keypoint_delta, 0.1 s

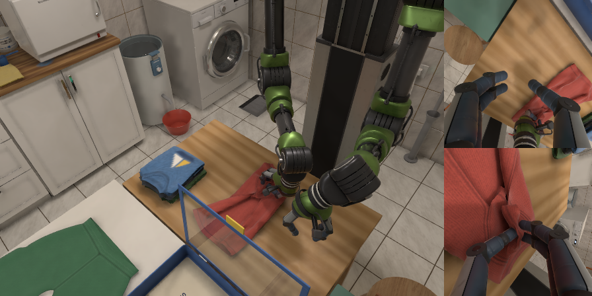R 108 872 708, -40 70 59, -39 -71 59, 1, tips 0 -8 143, 12 10 145, -12 10 145. L 174 747 443, 0 100 0, -99 0 14, 33, tips 0 26 146, 12 -25 146, -12 -24 146. Base. Camera 909, -4 70 71, 100 5 0

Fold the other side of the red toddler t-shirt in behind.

R503498498510519483489479516t500482503i500515502m500515502 L500500500495500501504500499t500500499i500500500m500500500 B500500500
